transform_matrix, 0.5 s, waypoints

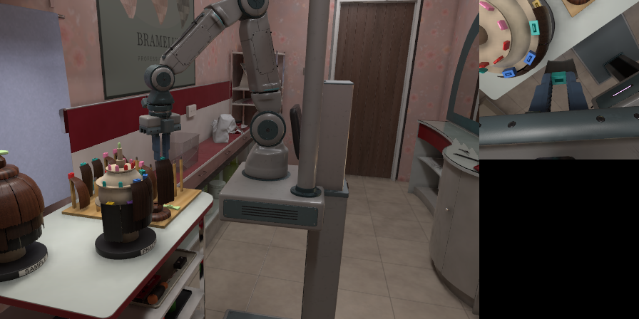R 348 200 1080, 3 -2 -100, -55 -84 0, 18. Base. Camera -76 1142 1355, 19 -94 -27, -98 -20 2
matrix: 0.837 -0.547 0.027 0.348 -0.547 -0.837 -0.021 0.200 0.034 0.003 -0.999 1.080; gripper: 0.018
base: 0.000 0.000 0.000

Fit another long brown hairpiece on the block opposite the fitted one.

matrix: 0.576 -0.817 0.014 0.370 -0.817 -0.576 -0.008 0.318 0.015 -0.007 -1.000 1.065; gripper: 0.013
